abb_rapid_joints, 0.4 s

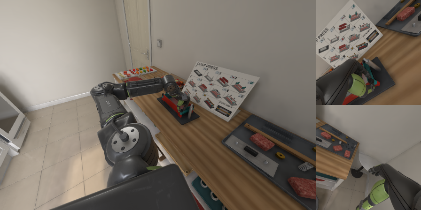R joints 155 72 -91 123 -68 107 -126, 279 -286 365, 0 0 -100, 100 0 0, 96, tips 15 -12 123, 21 106 124, 4 106 125, -13 107 122, -28 104 102. L joints 102 109 -98 117 75 -60 20, 354 509 79, 0 2 -100, -99 -16 0, 8, tips 15 -29 125, 16 -58 126, 7 -45 63, -10 -43 56, -22 -42 51. Torso joints 395. Base. Head 71 37. Camera 48 83 497, 26 75 -61, 94 -33 0
T_ROB_R: MoveAbsJ [155.4,72.0,-90.7,122.6,-67.7,107.1,-126.1], vmax, fine, tool0;
T_ROB_R: g_MoveTo 96.0;
T_ROB_R: Set_thumb [15.0,-12.0,123.1];
T_ROB_R: Set_index [21.1,105.6,124.2];
T_ROB_R: Set_middle [4.0,106.3,125.3];
T_ROB_R: Set_ring [-12.5,106.7,121.6];
T_ROB_R: Set_little [-28.1,104.4,102.2];
T_ROB_L: MoveAbsJ [101.9,108.9,-98.1,117.2,74.7,-59.8,20.4], vmax, fine, tool0;
T_ROB_L: g_MoveTo 8.0;
T_ROB_L: Set_thumb [15.5,-28.9,124.7];
T_ROB_L: Set_index [15.7,-58.4,125.8];
T_ROB_L: Set_middle [6.9,-45.4,62.9];
T_ROB_L: Set_ring [-10.1,-43.1,55.6];
T_ROB_L: Set_little [-21.8,-41.8,50.7];
Set_torso [394.6];
Set_base [0.0,0.0,0.0];
Set_head [70.9,37.2];

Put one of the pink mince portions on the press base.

T_ROB_R: Set_thumb [14.9,-12.0,123.1];
T_ROB_L: MoveAbsJ [102.0,108.8,-97.7,117.2,74.9,-60.3,20.4], vmax, fine, tool0;
T_ROB_L: g_MoveTo 10.9;
T_ROB_L: Set_thumb [14.9,-28.5,124.3];
T_ROB_L: Set_index [15.2,-65.2,125.1];
T_ROB_L: Set_middle [5.9,-43.5,71.8];
T_ROB_L: Set_ring [-9.9,-39.9,61.4];
T_ROB_L: Set_little [-20.9,-39.8,55.6];
Set_base [0.1,0.0,0.0];
